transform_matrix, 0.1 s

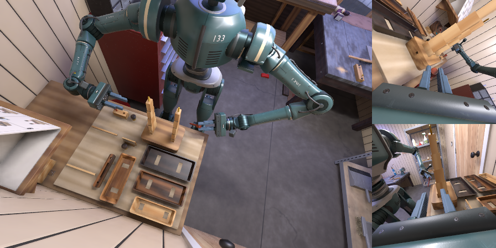R 370 -243 177, -4 99 -12, 100 4 1, 32. L 308 114 95, 38 -91 -15, -64 -37 68, 16. Base. Camera 682 63 828, -44 -2 -90, -30 95 12
right matrix: -0.014 0.999 -0.042 0.370 0.119 0.044 0.992 -0.243 0.993 0.009 -0.119 0.177; gripper: 0.032
left matrix: 0.674 -0.636 0.376 0.308 0.157 -0.373 -0.914 0.114 0.722 0.675 -0.152 0.095; gripper: 0.016
base: 0.000 0.000 0.000

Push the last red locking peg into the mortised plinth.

right matrix: -0.021 0.998 -0.053 0.366 0.273 0.057 0.960 -0.271 0.962 0.005 -0.274 0.160
left matrix: 0.746 -0.512 0.426 0.317 0.238 -0.391 -0.889 0.125 0.622 0.765 -0.170 0.090; gripper: 0.000
